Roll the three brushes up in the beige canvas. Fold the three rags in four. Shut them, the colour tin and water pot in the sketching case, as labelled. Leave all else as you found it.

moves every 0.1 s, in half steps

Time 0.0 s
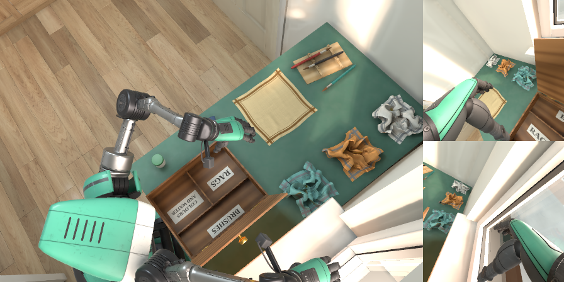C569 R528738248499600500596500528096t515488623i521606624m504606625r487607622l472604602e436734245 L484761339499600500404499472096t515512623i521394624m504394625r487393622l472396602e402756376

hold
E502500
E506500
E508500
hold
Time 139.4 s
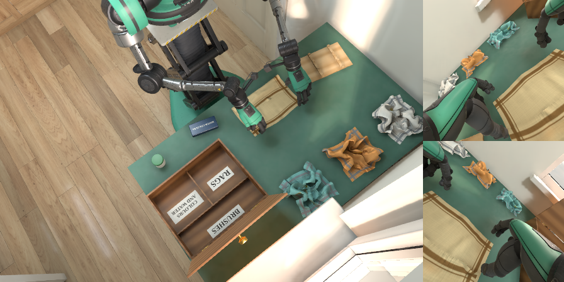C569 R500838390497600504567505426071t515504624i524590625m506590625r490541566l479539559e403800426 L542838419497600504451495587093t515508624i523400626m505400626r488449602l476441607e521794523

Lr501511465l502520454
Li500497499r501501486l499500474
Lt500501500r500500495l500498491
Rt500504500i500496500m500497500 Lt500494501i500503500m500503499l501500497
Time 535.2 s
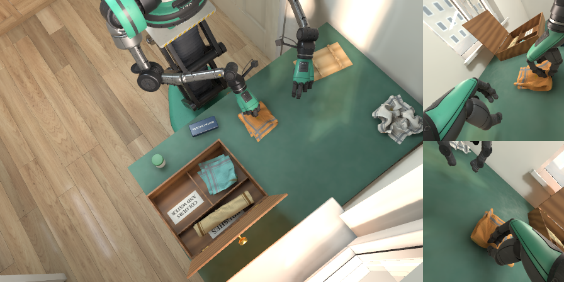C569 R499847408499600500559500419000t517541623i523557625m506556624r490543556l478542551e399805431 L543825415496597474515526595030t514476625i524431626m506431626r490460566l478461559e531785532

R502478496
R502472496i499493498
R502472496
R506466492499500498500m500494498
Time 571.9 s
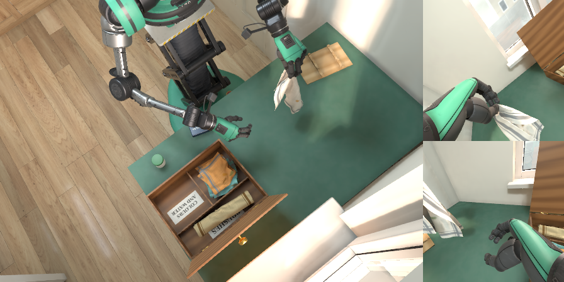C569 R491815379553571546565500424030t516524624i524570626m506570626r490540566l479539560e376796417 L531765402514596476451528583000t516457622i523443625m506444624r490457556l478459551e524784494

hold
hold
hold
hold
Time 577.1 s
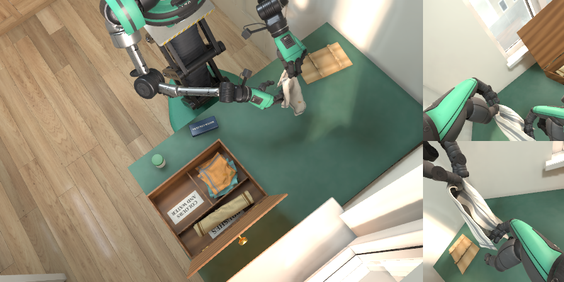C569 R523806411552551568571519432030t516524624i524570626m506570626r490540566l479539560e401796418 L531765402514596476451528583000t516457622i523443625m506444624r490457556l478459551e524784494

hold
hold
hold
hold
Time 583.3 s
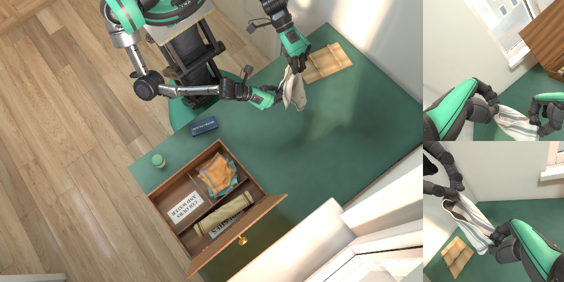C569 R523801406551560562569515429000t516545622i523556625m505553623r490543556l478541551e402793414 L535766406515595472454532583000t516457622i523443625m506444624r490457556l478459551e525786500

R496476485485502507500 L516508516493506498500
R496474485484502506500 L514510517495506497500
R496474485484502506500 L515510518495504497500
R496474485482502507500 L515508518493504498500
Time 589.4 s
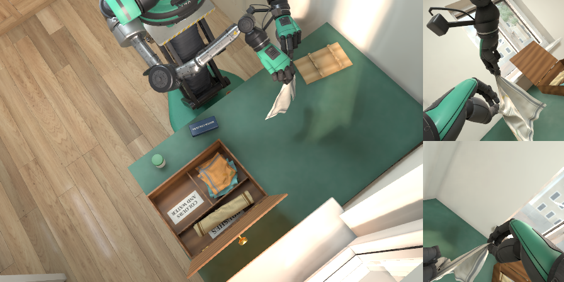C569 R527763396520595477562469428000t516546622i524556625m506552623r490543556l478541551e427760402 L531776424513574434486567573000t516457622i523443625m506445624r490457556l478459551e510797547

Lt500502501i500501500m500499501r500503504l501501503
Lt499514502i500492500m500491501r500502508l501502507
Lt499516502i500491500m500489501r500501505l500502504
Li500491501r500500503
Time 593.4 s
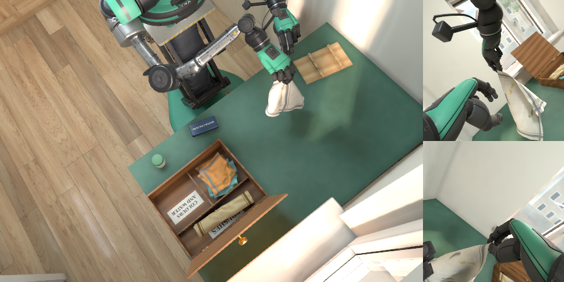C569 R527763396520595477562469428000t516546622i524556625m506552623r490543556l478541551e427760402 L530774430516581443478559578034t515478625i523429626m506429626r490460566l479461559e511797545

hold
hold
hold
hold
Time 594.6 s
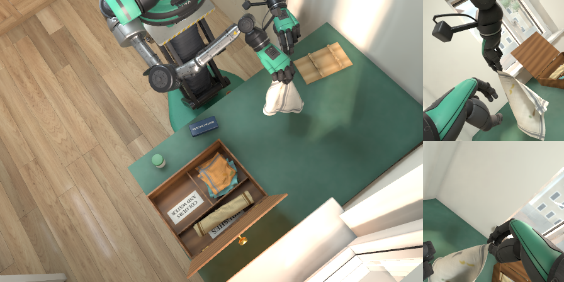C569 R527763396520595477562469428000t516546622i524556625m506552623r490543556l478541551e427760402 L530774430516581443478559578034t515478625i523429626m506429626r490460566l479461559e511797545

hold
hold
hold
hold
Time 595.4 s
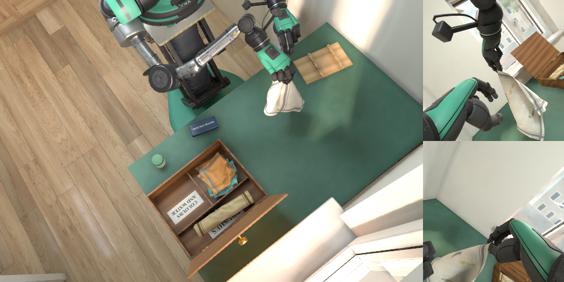C569 R527763396520595477562469428000t516546622i524556625m506552623r490543556l478541551e427760402 L530774430516581443478559578034t515478625i523429626m506429626r490460566l479461559e511797545

hold
hold
hold
hold
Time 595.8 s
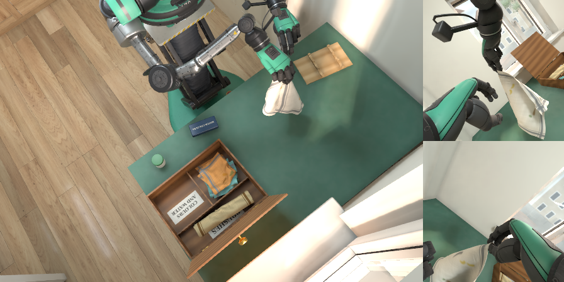C569 R527763396520595477562469428000t516546622i524556625m506552623r490543556l478541551e427760402 L530774430516581443478559578034t515478625i523429626m506429626r490460566l479461559e511797545

hold
hold
hold
hold
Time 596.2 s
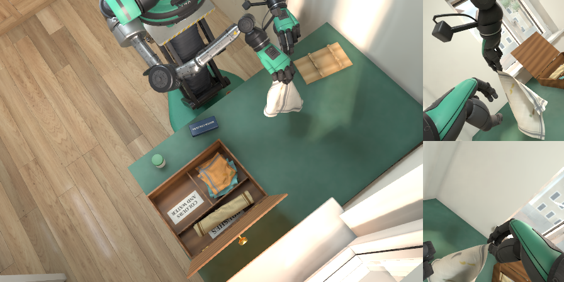C569 R527763396520595477562469428000t516546622i524556625m506552623r490543556l478541551e427760402 L530774430516581443478559578034t515478625i523429626m506429626r490460566l479461559e511797545

hold
hold
hold
hold
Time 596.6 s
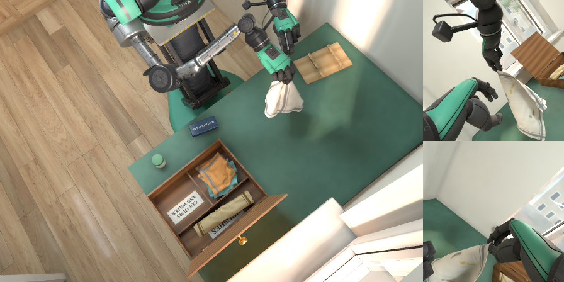C569 R527763396520595477562469428000t516546622i524556625m506552623r490543556l478541551e427760402 L530774430516581443478559578034t515478625i523429626m506429626r490460566l479461559e511797545

hold
hold
hold
hold
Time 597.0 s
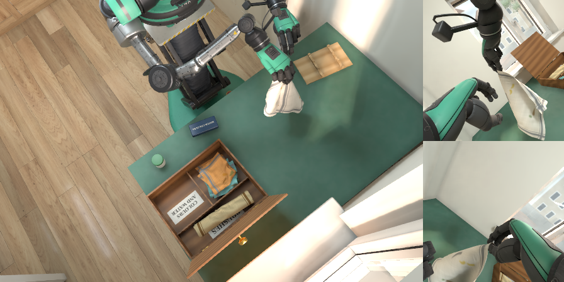C569 R527763396520595477562469428000t516546622i524556625m506552623r490543556l478541551e427760402 L530774430516581443478559578034t515478625i523429626m506429626r490460566l479461559e511797545

hold
hold
hold
hold
hold
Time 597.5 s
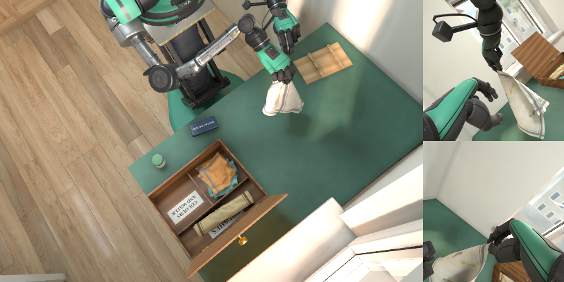C569 R527763396520595477562469428000t516546622i524556625m506552623r490543556l478541551e427760402 L530774430516581443478559578034t515478625i523429626m506429626r490460566l479461559e511797545

R502498499500496500500 L497502497502502496500t500498500i500502500m500502500
R502498499500492500500 L495506494501504492500
R502500499500490500500 L491510492501508489500
R500500500500488500500 L488512489501510486500
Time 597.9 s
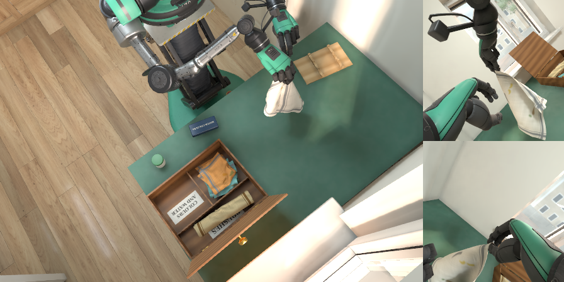C569 R527763395521595477565469430000t516546622i524556625m506552623r490543556l478541551e426760401 L529774429518580443482559578031t515476625i523430626m506430626r490460566l479461559e511797546

R502500499500486500500 L488512489501510483500
R502498499500486500500 L487512488502512480500
R504500499500484500500 L486514486503512479500
R504498499500482500500 L486516486503514479500
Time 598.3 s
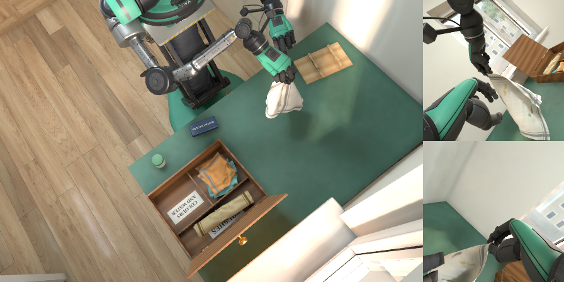C569 R528763395523595480572469438000t516546622i524556625m506552623r490543556l478541551e424761400 L526777426524578443498559580030t515476625i523431626m506430626r490460566l479461559e513795547

R503500497500482500500 L486518486503514479500
R503498497500480500500 L483518486503516476500
R503500497500480500500 L480518486502516475500
R504500499502478499500 L480518486502516475500
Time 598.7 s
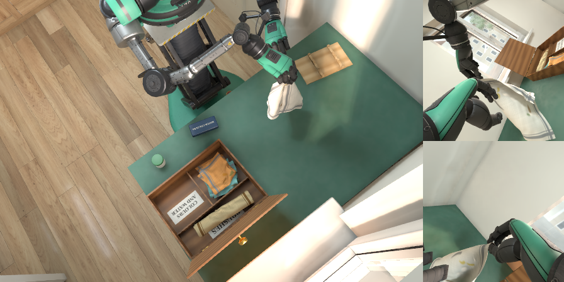C569 R529763395525595483579469447000t516546622i524556625m506552623r490543556l478541551e422762399 L524781424530575442514557581030t515476625i523431626m506431626r490460566l479461559e516792548

R504500499502478499500 L481520484504516473500
R503500497500478500500 L480520483504518473500
R503500497500478500500 L479522484504518473500
R504498499500478500500 L480522486504518473500
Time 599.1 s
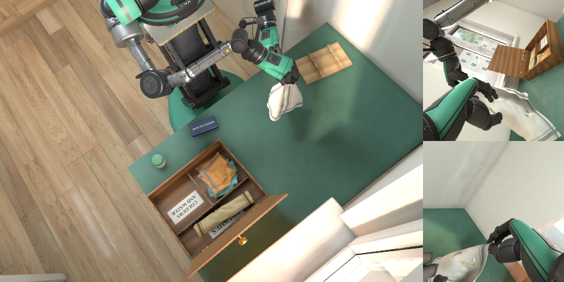C569 R530763395528595488587469462000t516546622i524556625m506552623r490543556l478541551e419762398 L519785420538569439536550579030t515476625i523431626m506431626r490460566l479461559e520790547

R506498498500478500500 L480522486504518473500
R506498498499476498500i498492497 L479520484502518472500
R505500496499476498500 L479522484502518472500
R503500497500478500500 L481522484504518473500
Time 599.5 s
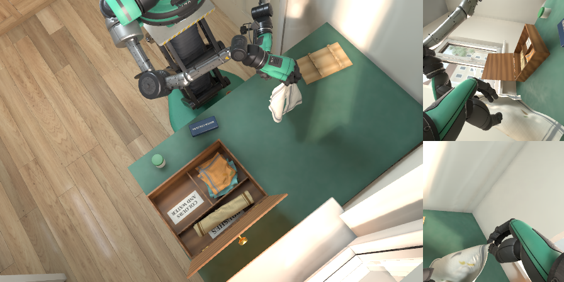C569 R531763394530595492592469477000t516546622i524556625m506552623r490543556l478541551e418762397 L515790416543562435555539574030t515476625i523431626m506431626r490460566l479461559e524787546

R504500499500478500500 L483520483504516473500
R504498499500478500500 L485520482502516475500
R504500499500480500500 L485520482503516476500
R504498499500480500500 L486518483503516476500
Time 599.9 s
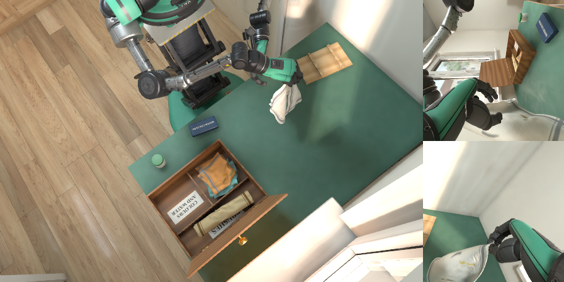C569 R532763394531595497595469491000t516546622i524556625m506552623r490543556l478541551e418761397 L512794413547555431569526568030t515476625i523431626m506431626r490460566l479461559e527785542

R504500499500480500500 L487518482503516476500
R503500497500482500500 L489516481503514479500
R503500497500484500500 L493516480503512482500
R504498499500484500500 L492514481503512482500
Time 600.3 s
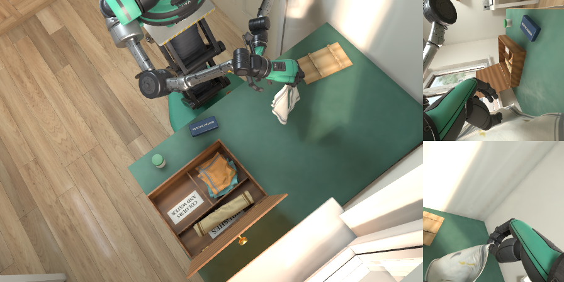C569 R533763394531595500595469503000t516546622i524556624m506552623r490543556l478541551e419760397 L510797409548550428578514561030t515476625i523431626m506431626r490460566l479461559e530784537

R504498499500486500500 L493512482501512483500
R503498500500488500500 L494510484503510485500
R502500499500490500500 L497510487502508487500
R502500499500490500500 L497508490501508489500
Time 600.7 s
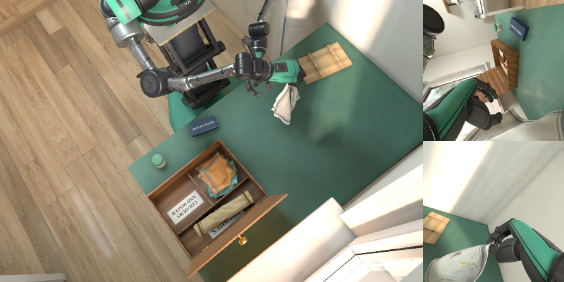C569 R534763394531595503594469512000t515546622i524556624m506552623r490543556l478541551e421759397 L509800405548546425583503555030t515476625i523431626m506431626r490460566l479461559e532783533

L498504494
L500502497
hold
hold
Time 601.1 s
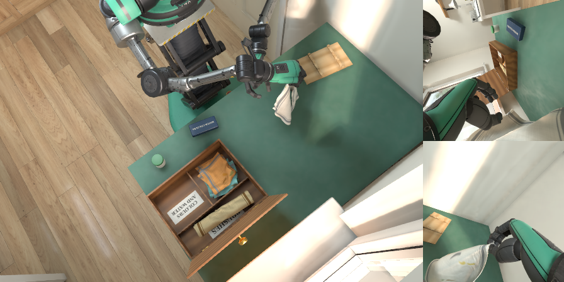C569 R534763394531595505594469515000t515546622i524555624m506552623r490543556l478541551e421759398 L509801404548544424585500553030t515476625i523431626m506431626r490460566l479461559e532783532

hold
hold
L508504488
L516510476i500501500m500501500
L521514469
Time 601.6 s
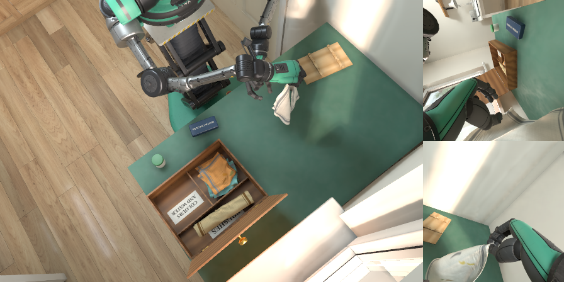C569 R534763394531595505594469515000t515546622i524556624m506552623r490543556l478541551e421759398 L510802402548544424585500553030t515476625i523431626m506431626r490460566l479461559e533783530

L524514469t500499500
L522514471
L521512472
L518512475
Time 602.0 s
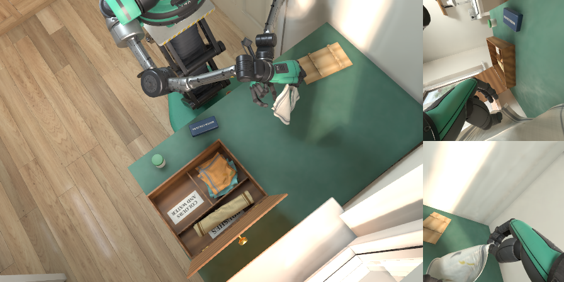C569 R534763394531595505594469515000t515546622i524556624m506552623r490543556l478541551e421759398 L514804396548544424585500553029t515475625i523432626m506431626r490460566l479461559e533782525

L514512480t500499500i500501500m500501500
L514510483
L513510484
L511508483
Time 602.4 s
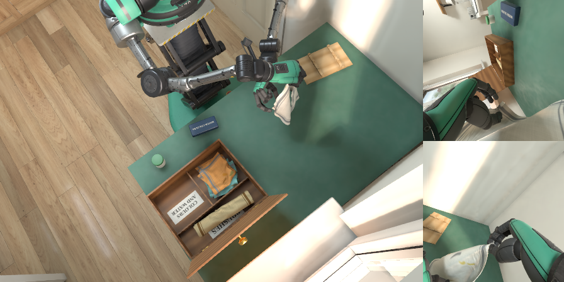C569 R534763394531595505594469515000t515546622i524556624m506552623r490543556l478541551e421759398 L518807391548544424585500553027t515474625i523433626m506432626r490460566l479461559e534782522

L513510484
hold
hold
hold
hold
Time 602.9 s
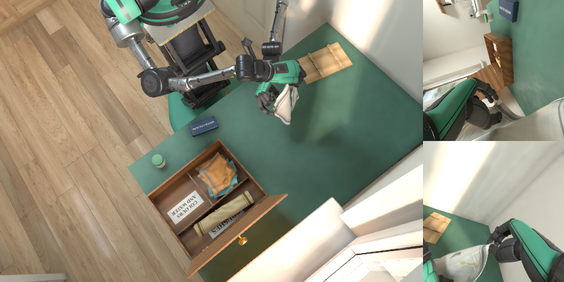C569 R534763394531595505594469515000t515546622i524556624m506552623r490543556l478541551e421759398 L519808389548544424585500553027t515474625i523433626m506432626r490460566l479461559e534781520

hold
Lt500498500i500501500m500501500
Lt500493498i500504499m500504498r500500499l500500499
Lt500497500i500503500m500503500r500501500l500501500
Lt500495499i500503499m500503499r500500499l500500499
Lt501490498i499505499m500504499r500500498l500500498
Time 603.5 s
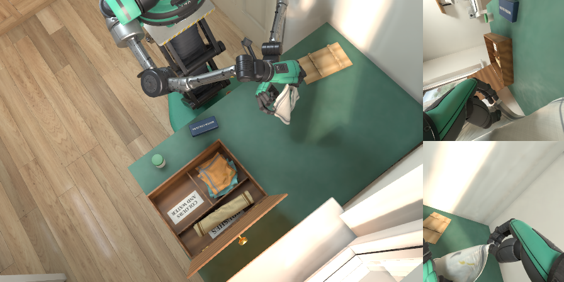C569 R534763394531595505594469515000t515546622i524556624m506552623r490543556l478541551e421759398 L519808389548544424585500553019t515470624i523436625m506436625r490460566l479461559e534781520

Lt500499500i500501500m500501500r500500501l500500501
Lt500497499i500502500m500502500r500500499l501500500
Lt499503502i501501501m500501501r500500502l500500502
Lt500497499i500501499m500502499r500499500l500499500
Lt500502501i500500501m500501500r500500501l500500501
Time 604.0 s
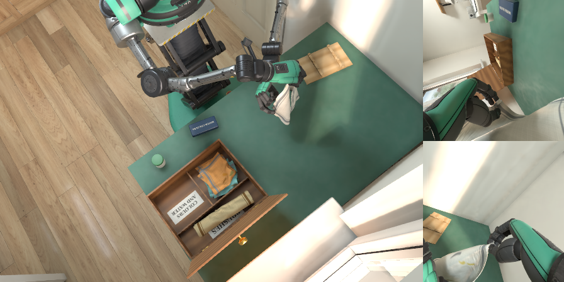C569 R534763394531595505594469515000t515546622i524556624m506552623r490543556l478541551e421759398 L519808389548544424585500553012t515466624i524439625m506438625r490460566l479461559e534781520

Lt500501500i500500501m500499500
Lt500496499i500503500m500502500r500500499l500500499
Lt500500501i500503500m500501501r499500500l501500500
Lt500498501i500503500m500504501r499500500
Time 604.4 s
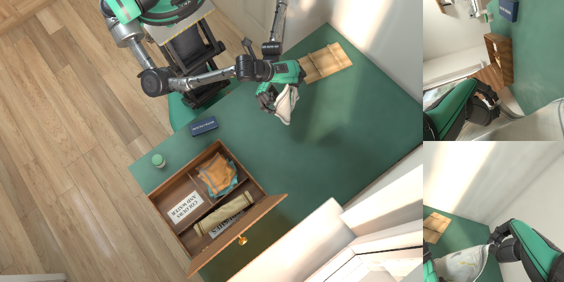C569 R534763394531595505594469515000t515546622i524556624m506552623r490543556l478541551e421759398 L519808389548544424585500553008t515464623i523441625m506440625r490460565l479461559e534781520

Lt500496499i500504499m500501499
Lt500499500i500501500m500502500r501500500
Lt500496500i500505500m500505500
Lm500503501
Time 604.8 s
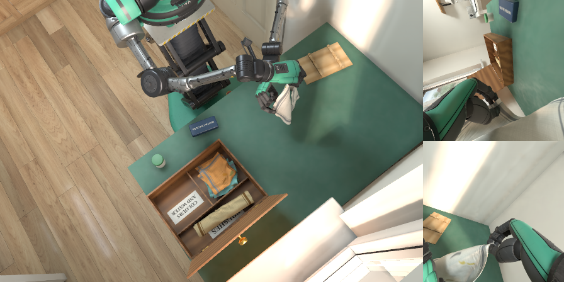C569 R534763394531595505594469515000t515546622i524556624m506552623r490543556l478541551e421759398 L519808389548544424585500553004t515462624i524443626m506443625r490460566l479461560e534781520

Li500506500m500505500
Lt500496500i500506499m500505500
Lt500495500i500506499m500505500
Lt500493500i500506499m500506500
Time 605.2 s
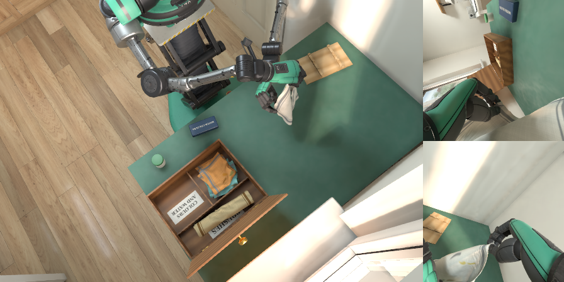C569 R534763394531595505594469515000t515546622i524556624m506552623r490543556l478541551e421759398 L519808389548544424585500553000t515462626i525448626m507447627r491460566l479461560e534781520

Lt500495499i499504499m500503499
Lt501486495i497507497m499507496r499500499l500500499
Lt502478492i496511496m499511494r499500497l500500497
Lt502474489i496513495m498513493
